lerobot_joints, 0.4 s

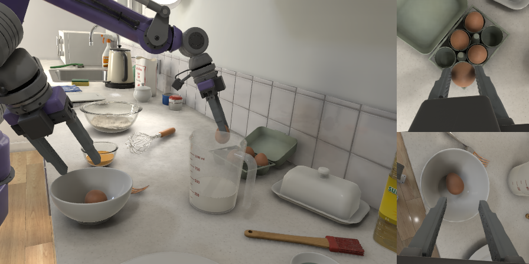R joints -15 -20 106 24 65 79, 312 7 129, 21 46 -86, 91 23 35, 49. L joints 24 15 105 14 61 -29, 535 373 109, 42 -1 -91, -3 -100 0, 36. Torso joints 300. Camera 579 -457 359, -13 94 -31, 99 15 6
{"right_j1.pos": -14.8, "right_j2.pos": -19.7, "right_j3.pos": 105.9, "right_j4.pos": 23.7, "right_j5.pos": 65.2, "right_j6.pos": 79.2, "right_grip.pos": 61, "left_j1.pos": 23.5, "left_j2.pos": 15.0, "left_j3.pos": 105.3, "left_j4.pos": 14.2, "left_j5.pos": 61.5, "left_j6.pos": -28.8, "left_grip.pos": 45, "t1.pos": 299.5}

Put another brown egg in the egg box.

{"right_j1.pos": -28.5, "right_j2.pos": -21.3, "right_j3.pos": 109.2, "right_j4.pos": 4.1, "right_j5.pos": 59.8, "right_j6.pos": 87.7, "right_grip.pos": 61, "left_j1.pos": 23.9, "left_j2.pos": 15.5, "left_j3.pos": 105.7, "left_j4.pos": 14.7, "left_j5.pos": 61.1, "left_j6.pos": -28.9, "left_grip.pos": 43, "t1.pos": 299.6}
